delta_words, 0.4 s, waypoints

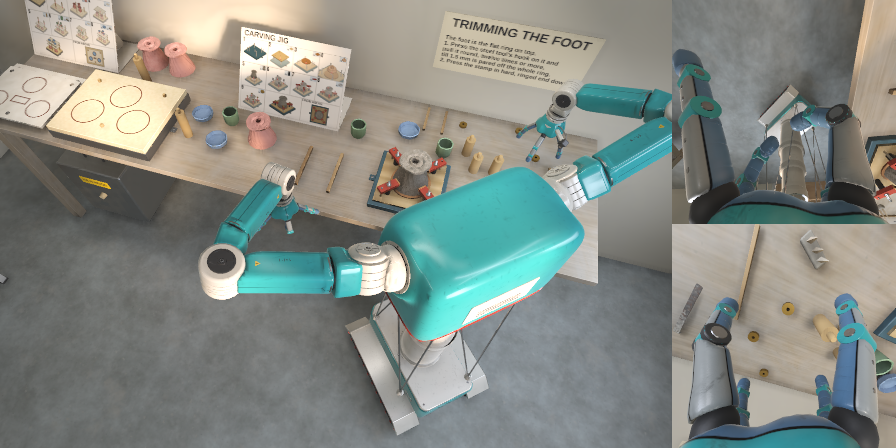R 660 1082 954, 0 100 0, -78 0 63, 123, tips 0 -68 125, 73 0 123, 0 68 125, -74 0 122. L -147 1083 657, -1 100 0, -36 0 93, 22, tips 0 18 111, 94 0 110, 0 -17 111, -94 0 110. Base. Camera 1256, 0 86 52, 100 0 0

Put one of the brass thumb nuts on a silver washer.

R left 4 away 7 tipaway 0 close 8t500508499i488500500m500492499r514500501 L right 0 tipaway 0 open 1t500500500i502500498m500500500r498500498 B500500500
